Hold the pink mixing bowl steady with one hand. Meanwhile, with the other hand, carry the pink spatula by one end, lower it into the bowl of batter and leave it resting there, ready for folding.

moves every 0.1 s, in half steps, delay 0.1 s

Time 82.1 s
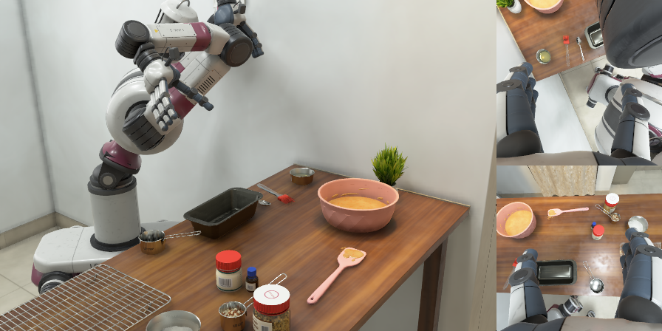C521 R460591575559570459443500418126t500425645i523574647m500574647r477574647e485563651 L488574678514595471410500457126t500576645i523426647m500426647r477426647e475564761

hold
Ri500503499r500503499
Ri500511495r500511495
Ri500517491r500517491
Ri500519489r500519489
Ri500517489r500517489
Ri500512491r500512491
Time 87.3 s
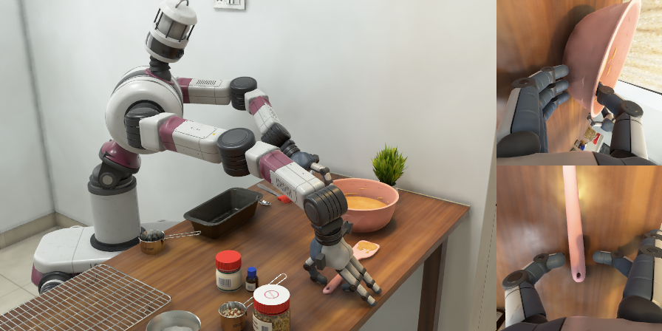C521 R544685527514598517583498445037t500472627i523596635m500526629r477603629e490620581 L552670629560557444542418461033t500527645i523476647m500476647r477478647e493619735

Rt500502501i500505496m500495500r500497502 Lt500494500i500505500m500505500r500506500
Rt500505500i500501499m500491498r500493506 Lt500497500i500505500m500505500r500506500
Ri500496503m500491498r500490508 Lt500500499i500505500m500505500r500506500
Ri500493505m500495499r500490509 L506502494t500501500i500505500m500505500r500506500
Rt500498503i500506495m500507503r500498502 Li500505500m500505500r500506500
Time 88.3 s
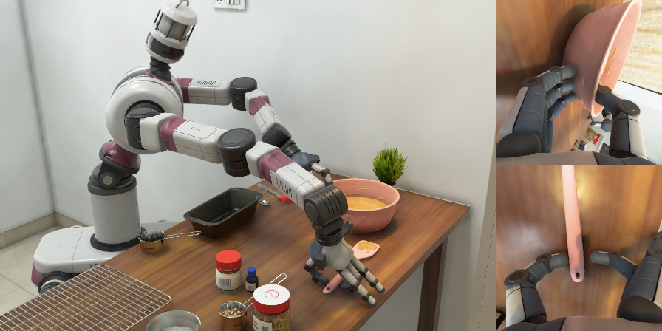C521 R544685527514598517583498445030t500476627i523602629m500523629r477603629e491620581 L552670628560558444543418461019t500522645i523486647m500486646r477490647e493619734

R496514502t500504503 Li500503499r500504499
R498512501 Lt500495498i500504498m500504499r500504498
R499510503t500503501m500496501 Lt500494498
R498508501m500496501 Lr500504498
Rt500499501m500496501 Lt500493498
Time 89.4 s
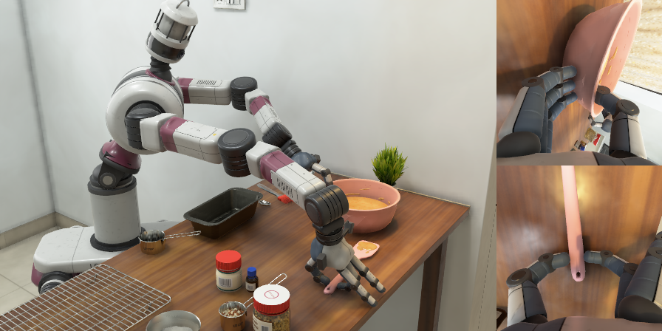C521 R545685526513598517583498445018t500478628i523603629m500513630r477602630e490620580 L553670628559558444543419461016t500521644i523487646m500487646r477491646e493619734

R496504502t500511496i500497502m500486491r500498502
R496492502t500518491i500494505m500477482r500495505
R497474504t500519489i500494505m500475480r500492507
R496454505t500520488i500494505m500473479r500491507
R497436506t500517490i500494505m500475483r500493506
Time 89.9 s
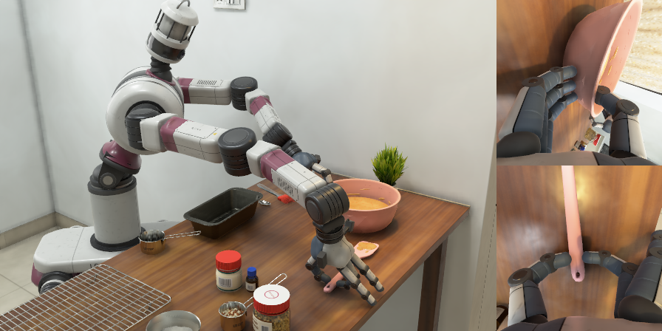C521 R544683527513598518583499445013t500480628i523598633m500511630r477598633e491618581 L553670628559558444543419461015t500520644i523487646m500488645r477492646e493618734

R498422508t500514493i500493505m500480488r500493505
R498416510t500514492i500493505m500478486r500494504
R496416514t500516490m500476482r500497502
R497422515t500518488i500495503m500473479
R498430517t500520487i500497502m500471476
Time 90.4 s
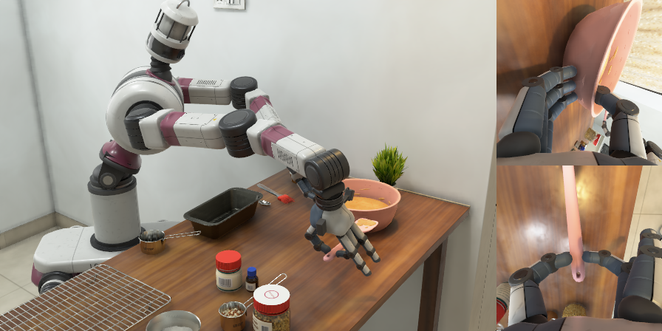C521 R544663529512598518583500445013t500481629i523589640m500511631r477586642e492607584 L553670628559558444543419461015t500520644i523487646m500487645r477492646e493618734

R497448515
R498474508i500498501
Ri500499500
hold
Ri500499501
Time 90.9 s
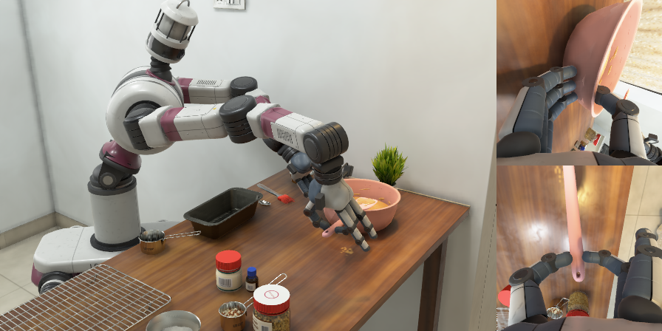C521 R543651531512598518583500445013t500481629i523585642m500511631r477587642e493600587 L553670628559558444543419461015t500520644i523487646m500488645r477492646e493618734

Ri500496502
Ri500497501
Ri500501499
Ri500499500
R501502502i500497501m500471477
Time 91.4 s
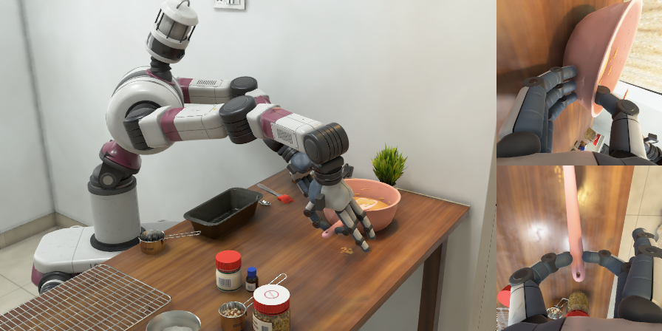C521 R543652531512598518583500445012t500482629i523582643m500511631r477587642e493600587 L553670628559558444543419461015t500520644i523487646m500488645r477492646e493618734

hold
Ri500496501
hold
R501498502500498500500
R506488524500494500500
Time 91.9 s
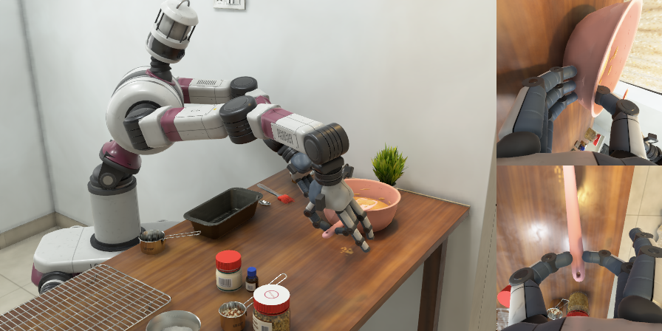C521 R543652532512598518583500445012t500482629i523578645m500511631r477587641e493600587 L553670628559558444543419461015t500520644i523487646m500488645r477492646e493618734

R514478552500488500500
R522466575493486504500
R524458584486484508500
R527456590481484510500
R530464591475482513500
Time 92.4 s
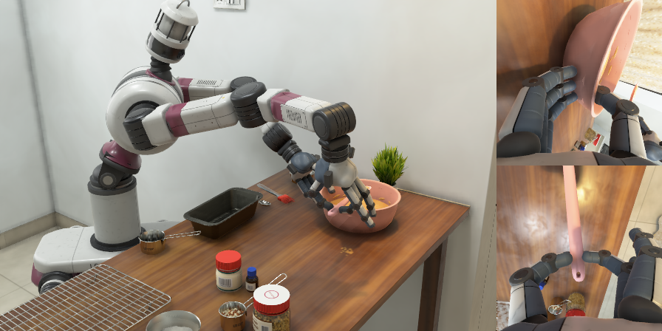C521 R548644547507599513589499455012t500482629i523578645m500511631r477587641e499595603 L553670628559558444543419461015t500520644i523487646m500488645r477492646e493618734

R536482576474482514500
R539498561471482513500
R535510549470486511500
R529518550470492511500e510526574
R520536546477498508500
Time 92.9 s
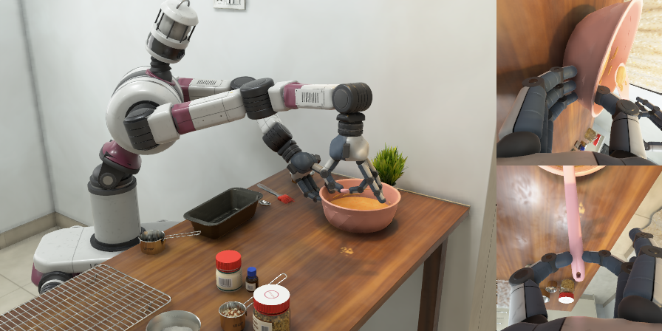C521 R557642564496599487595500468012t500482629i523578645m500511631r477587641e505597627 L553670628559558444543419461015t500520644i523487646m500488645r477492646e493618734

R514554540487500505500
R511560533495500503500
R511552530
R509538525498500501500
R506526520
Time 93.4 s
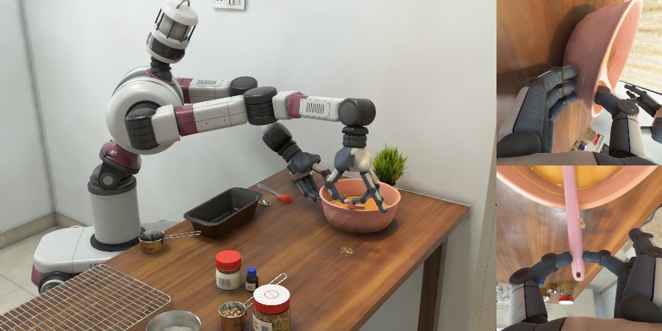C521 R560655574492597477595500469012t500482629i523578645m500511631r477587641e507605640 L553670628559558444543419461015t500520644i523487646m500488645r477492646e493618734

R502514512
hold
hold
R500500500
hold
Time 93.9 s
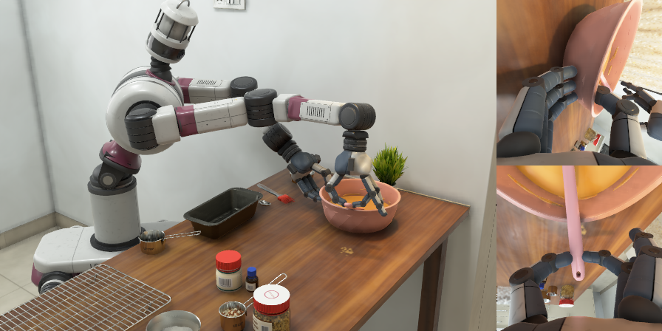C521 R561657576492597477595500469012t500482629i523578645m500511631r477587641e507608643 L553670628559558444543419461015t500520644i523488646m500488645r477492646e493618734

hold
hold
Rt500512493m500482489r500501499
Rt500501499m500498499r500501500
Rt500499500m500501500
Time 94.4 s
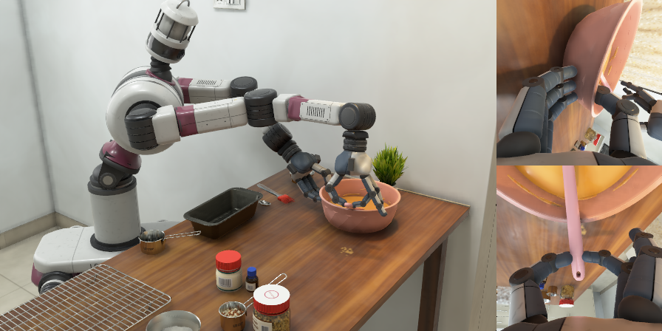C521 R561657576492597477595500469012t500482629i523578645m500511631r477586642e507608643 L553670628559558444543419461015t500520644i523488646m500488645r477492646e493618734

Rt500497500m500503500r500501499
Rt500496500m500503500
Rt500493499i500506497m500508499r500504498
Rt500491500i500512494m500511499r500510493
Rt500496500i500518490m500509499r500512492
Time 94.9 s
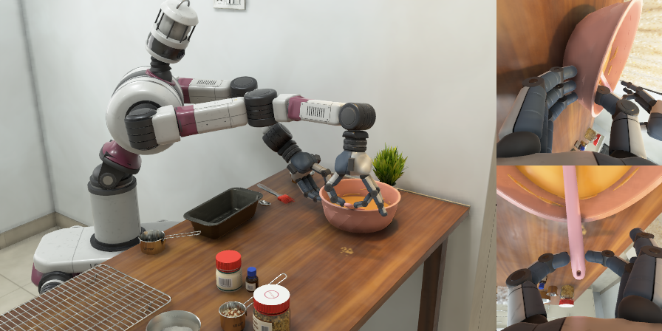C521 R561657576492597477595500469024t500477629i523580643m500517631r477588640e507608643 L553670628559558444543419461015t500520644i523488646m500488645r477492646e493618734

Rm500505500r500509493
Rt500501500i500511493r500508494
Ri500508493
Ri500506495
Rr500503497
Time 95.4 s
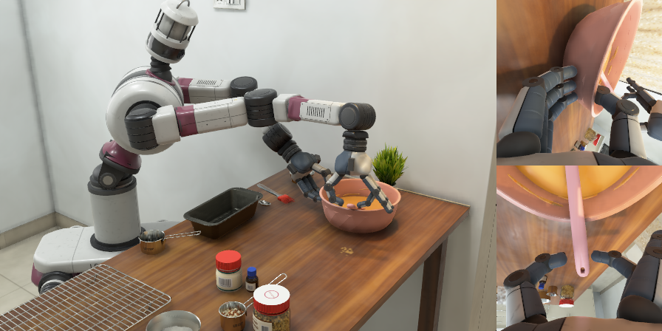C521 R561657576492597477595500469033t500474629i523600632m500524631r477600631e507608643 L553670628559558444543419461015t500520644i523488646m500488645r477492646e493618734

hold
Ri500504496
hold
hold
Lt500491497i500504498r500502499
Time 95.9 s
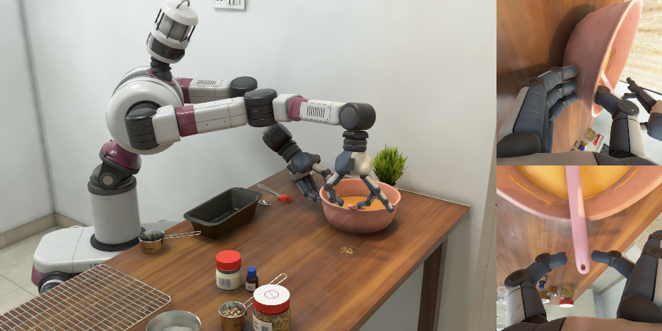C521 R561657576492597477595500469033t500474629i523599632m500524631r477602629e507608643 L553670628559558444543419461015t500520644i523488646m500488645r477492646e493618734

hold
hold
hold
R499476498t500493500m500507500 Lt500495499i500502500m500502500r500501500
R498450496499500498500 Lt500499500i500500501m500501500r500501500
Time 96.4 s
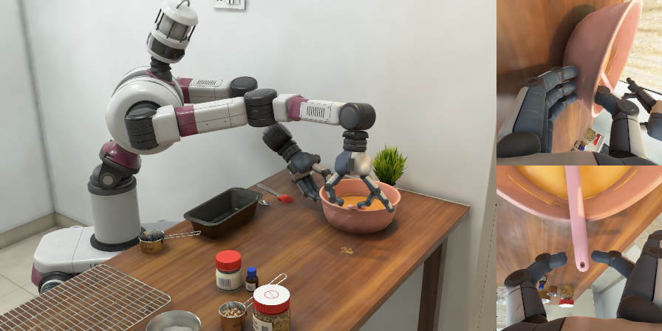C521 R561657576492597477595500469033t500474629i523599632m500524631r477602629e507608643 L553670628559558444543419461015t500520644i523488645m500488645r477492646e493618734

R491426491497502495500 Lt500501500i500498500m500498500r500498500
R484416486498502492500 Lt500502500i500497500m500497500r500497500
R473414476498504488500 Lt500503499i500495500m500495500r500495500
R465418464498506483500 Lt500506499i500490500m500491500r500489500
R461430460496506484500 Lt500517499i500482501m500482501r500479500
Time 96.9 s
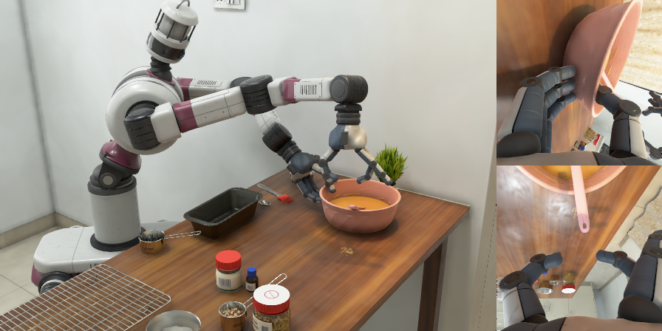C521 R557637572499597475594492467046t500467629i523599632m500531631r477602629e505598643 L553670628560558444543418461022t500524645i523485646m500485645r477489646e493619734

R464444462496504488500 L498498501t500522500i500479501m500479501r500478501
R479470477 L488484499t500514500r500480500
R491490491 L475466500t500505500
R499500498500500500500 L457448500500498500500t500499500
R500500500 L440438498
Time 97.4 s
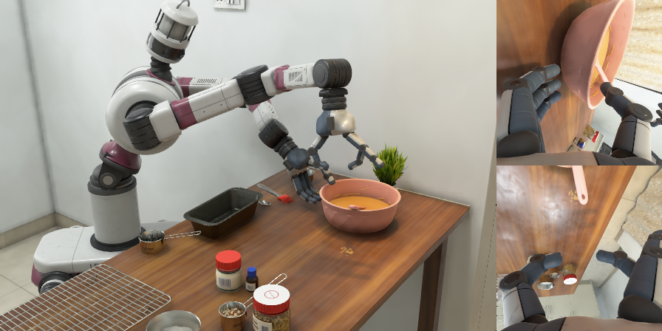C521 R551627565506596473592485465046t500467629i523599632m500531631r477602629e503591644 L549665628560557444542418461061t500542644i523463647m500463646r477463647e494617735

L421440497501496502500i500499500
L409450499
L410464500501496502500
L421476501501496502500
L451488501
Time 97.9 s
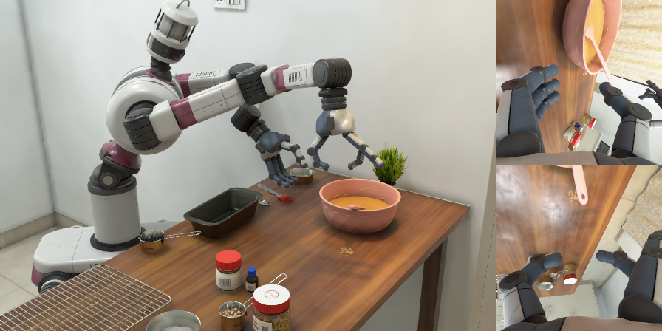C521 R551627565506596474592485465046t500467629i523599632m500531631r477602629e503591643 L528652628561558446544419463060t500540645i523462646m500463646r477462646e493607738

hold
hold
hold
hold
hold
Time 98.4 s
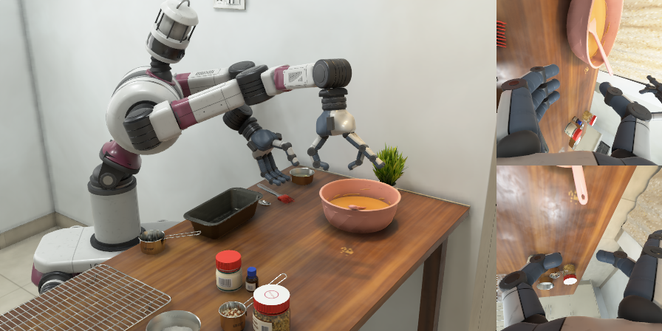C521 R551627565506596474592485465046t500467629i523599632m500531631r477602629e503591644 L524651628561558447545419463060t500540645i523462646m500463646r477462646e493605738

hold
L496500500
hold
L498500501
hold
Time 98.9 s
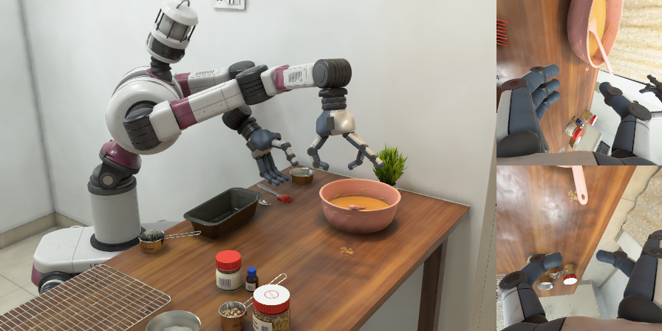C521 R551627565506596474592485465046t500467629i523599632m500531631r477602629e503591644 L523651628561558447545419463060t500540645i523462646m500463646r477462646e493605738

hold
hold
hold
hold
hold
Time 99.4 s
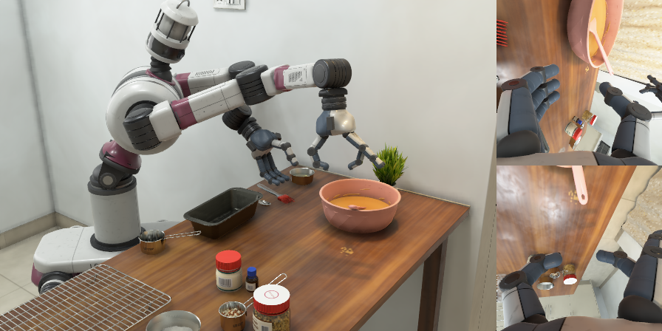C521 R551627565506596474592485465046t500467629i523599632m500531631r477602629e503591644 L523651628561559447545419463060t500540645i523462646m500463646r477462646e493605738

hold
hold
hold
hold
hold
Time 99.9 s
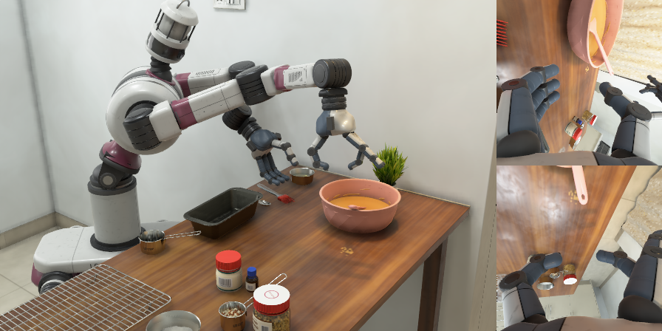C521 R551627565506596474592485465046t500467629i523599632m500531631r477602629e503591644 L523651628561559447545419463060t500540645i523462646m500463646r477462646e493605738

hold
hold
hold
hold
hold
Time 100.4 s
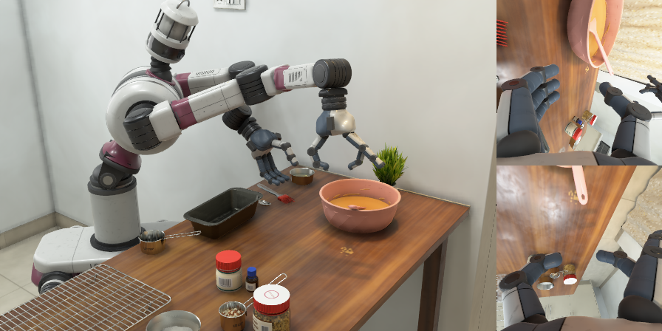C521 R551627565506596474592485465046t500467629i523599632m500531631r477602629e503591644 L523651628561559447545419463060t500540645i523462646m500463646r477462646e493605738

done
